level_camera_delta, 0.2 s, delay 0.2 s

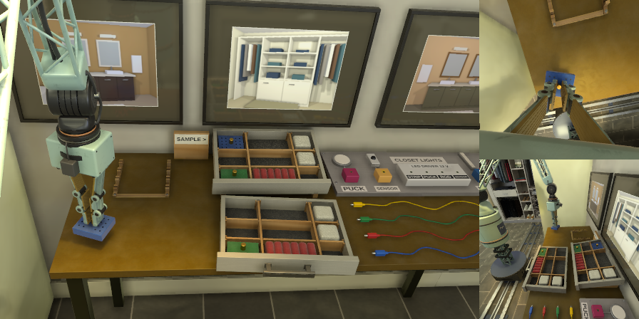R -313 785 812, 0 100 0, 96 0 -26, 11. Camera 1633, 4 58 81, 100 -7 0

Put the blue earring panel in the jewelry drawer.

R575467520499492500497
